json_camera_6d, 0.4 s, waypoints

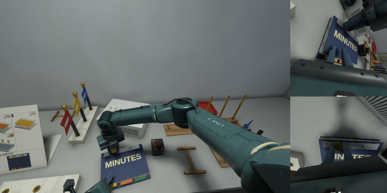R -155 269 598, -1 83 56, 85 -28 44, 26. L -152 334 496, 18 3 98, 77 -63 -12, 19. Base. Head -22 34. Camera 605, 0 -83 -56
{"right": {"position": [-0.155, 0.269, 0.598], "rotation": [-0.520, -0.485, 0.703, 0.854, -0.282, 0.437], "gripper": 0.026}, "left": {"position": [-0.152, 0.334, 0.496], "rotation": [-0.612, -0.779, 0.133, 0.771, -0.626, -0.121], "gripper": 0.019}, "base": [0.000, 0.000, 0.000], "head": [-0.378, 0.593]}

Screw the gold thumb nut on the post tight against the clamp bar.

{"right": {"position": [-0.155, 0.269, 0.599], "rotation": [0.234, -0.543, 0.806, 0.972, 0.140, -0.188], "gripper": 0.000}, "left": {"position": [-0.154, 0.339, 0.498], "rotation": [-0.614, -0.777, 0.141, 0.770, -0.628, -0.111], "gripper": 0.021}, "base": [0.000, 0.000, 0.000], "head": [-0.378, 0.593]}
